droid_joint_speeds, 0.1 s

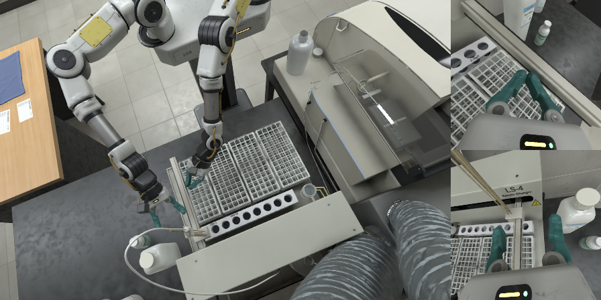R joints 68 84 60 87 -117 8 -141, 621 -358 305, 80 13 -59, 16 -99 0, 72. L joints -49 89 -15 53 -36 -26 -139, 520 -284 200, 45 -71 -55, -85 -53 0, 0. Torso joints 869. Camera 767 -140 1072, -34 2 -94, 37 92 -11

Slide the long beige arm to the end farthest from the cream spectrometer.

[0.04, 0.19, 0.14, -0.03, -0.19, 0.12, 0.02, 0.00, 0.01, 0.27, 0.09, -0.59, -0.34, 0.32, 0.35, 1.00, 0.001]
